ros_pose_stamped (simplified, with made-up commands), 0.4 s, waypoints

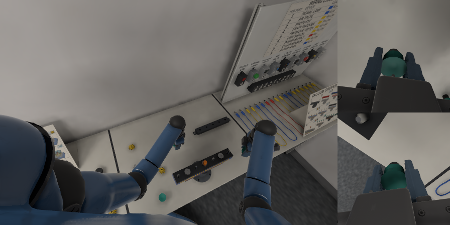R 556 -250 145, 1 0 -100, 100 4 1, 36. L 500 115 91, 0 0 -100, -74 -68 0, 36. Base. Camera 102 24 908, 59 20 -78, 32 -95 0
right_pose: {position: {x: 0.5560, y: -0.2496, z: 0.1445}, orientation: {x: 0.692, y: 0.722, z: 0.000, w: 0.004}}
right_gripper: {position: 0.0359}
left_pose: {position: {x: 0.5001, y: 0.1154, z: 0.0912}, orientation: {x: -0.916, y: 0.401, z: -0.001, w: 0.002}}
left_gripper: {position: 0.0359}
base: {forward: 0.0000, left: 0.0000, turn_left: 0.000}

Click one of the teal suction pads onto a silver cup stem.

right_pose: {position: {x: 0.5327, y: -0.1825, z: 0.1855}, orientation: {x: 0.451, y: 0.892, z: 0.000, w: 0.000}}
right_gripper: {position: 0.0256}
left_pose: {position: {x: 0.5002, y: 0.1163, z: 0.0922}, orientation: {x: -0.917, y: 0.398, z: 0.000, w: 0.003}}
left_gripper: {position: 0.0250}
base: {forward: 0.0000, left: 0.0003, turn_left: -0.001}
